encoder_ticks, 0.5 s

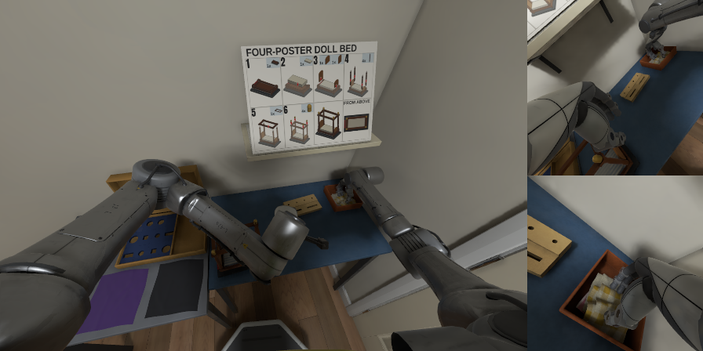R joints 30 34 -16 60 39 -60 -3, 689 -469 32, -20 -5 -98, 97 11 -21, 44, tips 14 22 134, 26 82 135, 7 82 135, -11 44 70. L joints 71 17 -96 129 27 -101 116, 415 -104 233, 0 0 -100, -98 20 0, 32, tips 15 -27 134, 25 -75 135, 7 -75 135, -11 -43 72. Torso joints 862. Base. Head -4 45. Camera 137 -8 783, 70 -5 -71, -7 -100 0
2385,2431,1861,2735,2490,1369,2019,44,14,22,134,26,82,135,7,82,135,-11,44,70,2855,2245,953,3521,2358,895,3370,32,15,-27,134,25,-75,135,7,-75,135,-11,-43,72,862,0,0,2048,2003,2560

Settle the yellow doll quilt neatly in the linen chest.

2304,2427,1899,2813,2470,1495,2015,34,14,28,134,26,77,135,7,77,135,-11,44,67,2855,2245,953,3521,2358,896,3370,32,15,-27,134,25,-74,135,7,-75,135,-11,-43,71,862,0,0,2048,2003,2559
